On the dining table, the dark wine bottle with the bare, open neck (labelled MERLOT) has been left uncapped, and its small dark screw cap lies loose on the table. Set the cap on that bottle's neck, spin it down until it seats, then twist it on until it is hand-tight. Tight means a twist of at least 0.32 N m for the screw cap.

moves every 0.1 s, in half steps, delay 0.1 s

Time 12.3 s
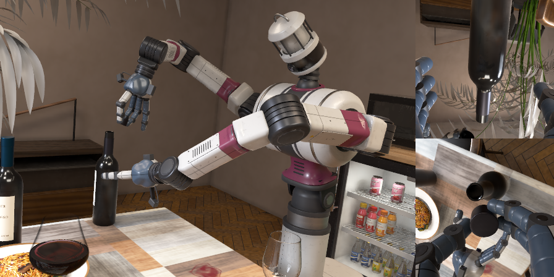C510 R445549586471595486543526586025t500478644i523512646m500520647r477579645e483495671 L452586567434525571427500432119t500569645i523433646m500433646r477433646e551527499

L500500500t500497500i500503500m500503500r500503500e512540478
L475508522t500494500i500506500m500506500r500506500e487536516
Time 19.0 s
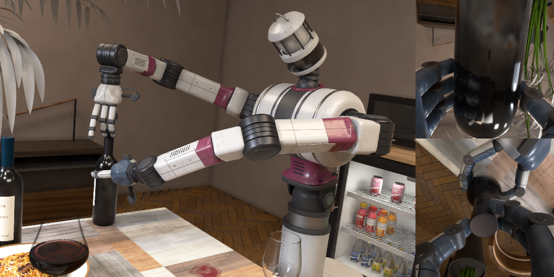C510 R433559585500600500478500402025t500478645i523511646m500520646r477578645e471512653 L435592584434525571427500432065t500544645i523461646m500461646r477463646e541542520

R503500505500608500500
R503500505502608500500e503494505
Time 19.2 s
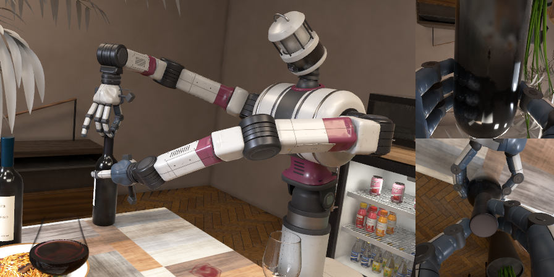C510 R433559585500600500442500418025t500478645i523511646m500520646r477578645e472512654 L435592584434525571427500432065t500544645i523461646m500461646r477463646e541542520

R506498503500606500500
R506498503500606500500
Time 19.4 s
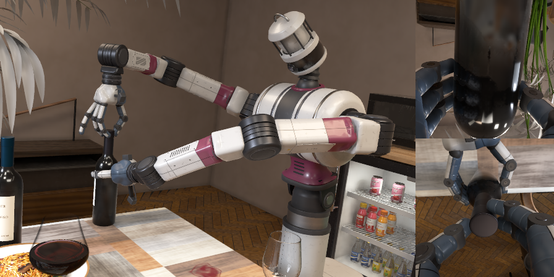C510 R434559586500600500415500447025t500478645i523512646m500520646r477578645e472511655 L435592584434525571427500432065t500544645i523461646m500461646r477463646e541542520

R506498503500608500500e502494502
R506498501500608498500
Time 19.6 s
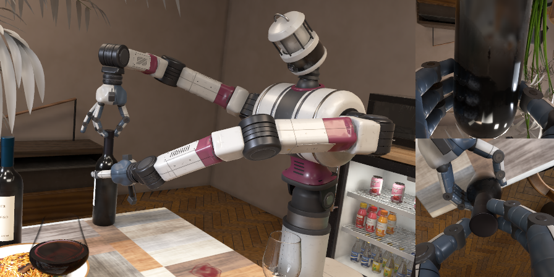C510 R434559586500600500401500483025t500478645i523512646m500520646r477578645e472510655 L435592584434525571427500432065t500544645i523461646m500461646r477463646e541542520

R506500499500606498500
R506498499500606500500e504486499
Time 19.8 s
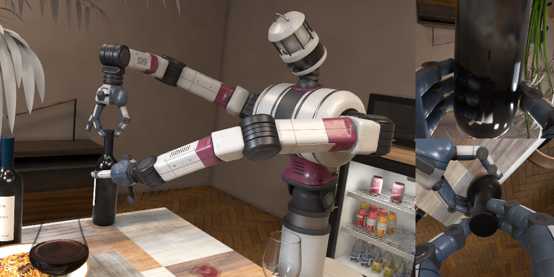C510 R435559586500600500402500522024t500478645i523512646m500520646r477578645e473509656 L435592584434525571427500432065t500544645i523461646m500461646r477463646e541542520

R505498497500606500500
R505500497500608500500e503490496
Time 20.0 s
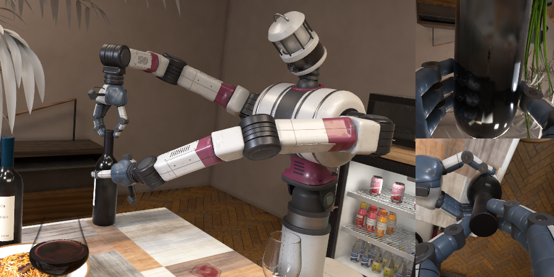C510 R435559586500600500418500557025t500478645i523512646m500520646r477578645e473508656 L435592584434525571427500432065t500544645i523461646m500461646r477463646e541542520

R505498497500608500500
R503500496500602500500e502494498 L500500500500498500500
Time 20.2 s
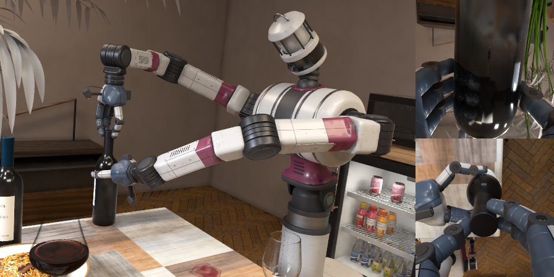C510 R436559585500600500446500584025t500478645i523512646m500520646r477578645e474507655 L435592584434525571427500432065t500544645i523461646m500461646r477463646e541542520

R503498496500584500500 L500502500500488500500
R502498498500562498500 L502502502502478500500
